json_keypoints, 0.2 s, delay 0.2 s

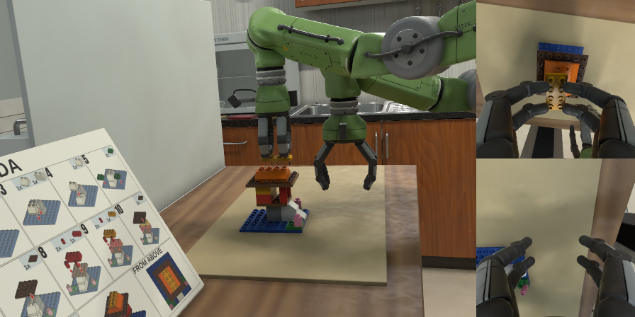R 398 -76 73, 0 0 -100, -100 -9 0, 72, tips 18 -44 146, 18 44 147, -18 44 147, -18 -44 146. L 521 26 150, -1 1 -100, 16 -99 -1, 17, tips 18 17 130, 18 -16 130, -18 -17 131, -18 18 131. Base. Camera 234 1015 366, 35 -92 -20, -94 -34 -8
{"right": {"points": [397.9, -75.4, 193.4, 444.5, -71.6, 73.6, 352.4, -79.7, 73.2], "thumb": [18.1, -44.0, 146.5], "index": [18.4, 44.4, 146.7], "middle": [-18.4, 43.7, 146.5], "ring": [-18.4, -43.7, 146.5]}, "left": {"points": [522.9, 24.4, 269.8, 524.3, 7.3, 149.6, 518.3, 43.8, 150.0], "thumb": [18.3, 17.0, 130.3], "index": [18.4, -16.0, 130.5], "middle": [-18.4, -17.5, 130.6], "ring": [-18.4, 17.8, 130.7]}, "base": [0.0, 0.0, 0.000]}

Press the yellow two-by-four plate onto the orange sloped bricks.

{"right": {"points": [397.4, -75.3, 193.6, 443.7, -71.5, 73.8, 352.0, -79.5, 73.5], "thumb": [18.1, -43.8, 146.4], "index": [18.4, 44.1, 146.7], "middle": [-18.4, 44.1, 146.5], "ring": [-18.4, -43.2, 147.0]}, "left": {"points": [532.7, 19.9, 260.2, 533.0, 8.8, 140.2, 531.1, 30.7, 140.2], "thumb": [18.3, 14.2, 128.6], "index": [18.4, -12.1, 128.5], "middle": [-18.4, -11.5, 127.6], "ring": [-18.4, 11.8, 127.7]}, "base": [-0.1, 0.1, 0.000]}
